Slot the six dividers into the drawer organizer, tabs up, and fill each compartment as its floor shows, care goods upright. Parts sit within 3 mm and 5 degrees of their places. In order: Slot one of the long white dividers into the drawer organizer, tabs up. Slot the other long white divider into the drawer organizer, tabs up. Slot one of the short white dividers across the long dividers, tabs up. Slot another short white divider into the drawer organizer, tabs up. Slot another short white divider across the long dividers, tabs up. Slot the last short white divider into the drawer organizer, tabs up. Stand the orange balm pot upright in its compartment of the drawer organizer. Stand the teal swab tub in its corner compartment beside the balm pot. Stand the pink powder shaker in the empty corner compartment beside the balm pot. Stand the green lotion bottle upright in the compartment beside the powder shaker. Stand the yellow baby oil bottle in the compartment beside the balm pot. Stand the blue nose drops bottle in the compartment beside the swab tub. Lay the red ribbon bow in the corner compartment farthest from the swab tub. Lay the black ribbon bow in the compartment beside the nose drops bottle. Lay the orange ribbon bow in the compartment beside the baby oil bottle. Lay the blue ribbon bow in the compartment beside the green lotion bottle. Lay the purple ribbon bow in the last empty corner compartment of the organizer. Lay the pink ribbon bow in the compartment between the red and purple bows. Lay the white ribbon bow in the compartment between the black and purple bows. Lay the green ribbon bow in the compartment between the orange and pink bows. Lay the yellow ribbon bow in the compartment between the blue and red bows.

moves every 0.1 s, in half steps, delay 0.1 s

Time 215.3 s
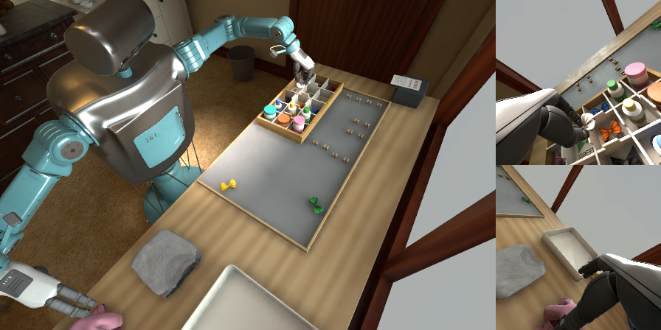C554 R396642271500600500590500456096t515488623i521606624m504606625e329645301 L549662476500600499412500547000t515463624i516443625m507455563e468627526

L496544594502524501500e465520509
L497552571502518501500
L500548537500510500500
L499534513
L501516502t502491497i501509497
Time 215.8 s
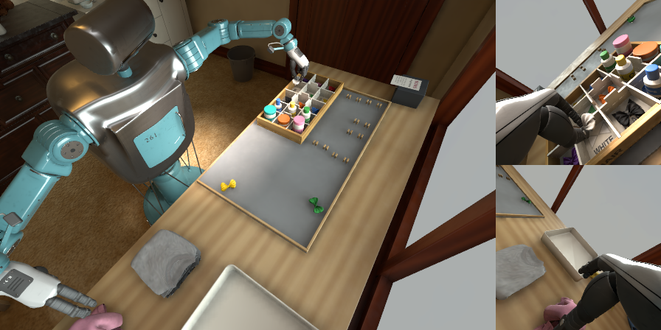C554 R396642271500600500590500456096t515488623i521606624m504606625e329645301 L548673491500600499419500559000t515463624i516443625m507455563e462630527

L500504500502500499500t502494498i501506498
L500502500t501495499i500504499m500500501
Lm500500502
Li501505499m500501503
hold
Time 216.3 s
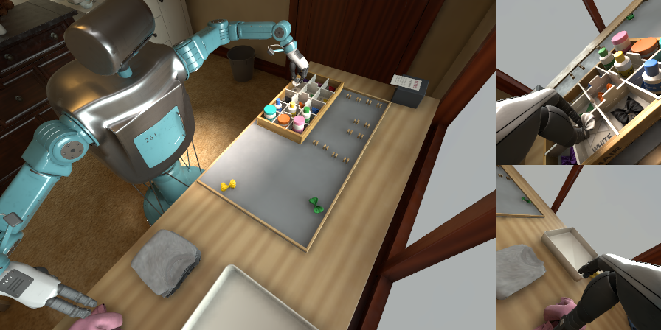C554 R396642271500600500590500456096t515488623i521606624m504606625e329645301 L548674491500600500419500559000t516463625i516442626m507456565e462630527

hold
hold
L501518502
L501536502
L501546502
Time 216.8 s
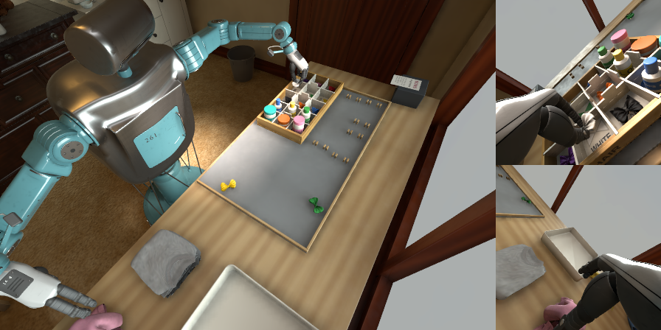C554 R396642271500600500590500456096t515488623i521606624m504606625e329645301 L548677491500600500419500559000t516463625i516442626m507456566e462631527

L501546502
L500538500e499510498
L500528500
L500514500
hold
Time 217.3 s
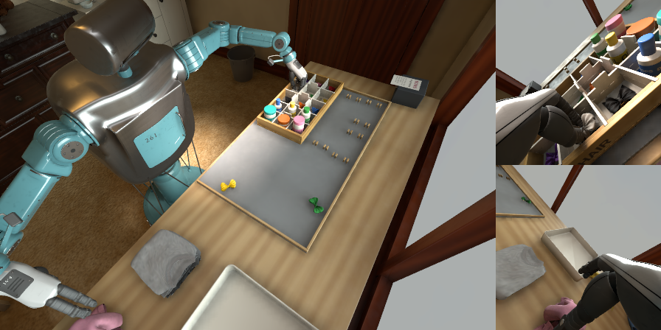C554 R396642271500600500590500456096t515488623i521606624m504606625e329645301 L548686492500600500419500559000t516463625i516442626m507456566e462632527

hold
Lt500496499i500504499
L500498500t500499500i500501500
L500496500t500501500i500499500
L500494500t500501500i500499500
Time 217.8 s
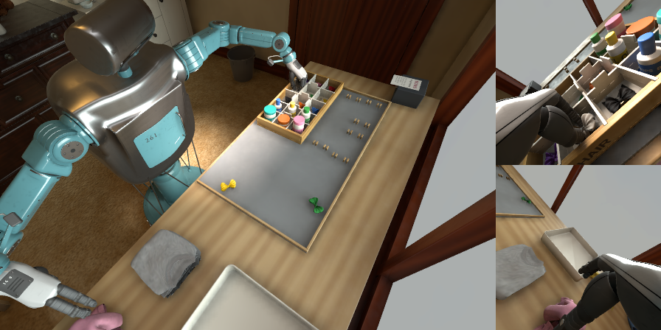C554 R396642271500600500590500456096t515488623i521606624m504606625e329645301 L548686491500600500419500559000t515464625i516442626m507456566e462632527

L500490500t500502500i500498500
L500486500t500503500i500497500
L500474500t500506500i499494500m500500501
L499458498t500508499i499492499m500501503
L499432490i499494499m500500505
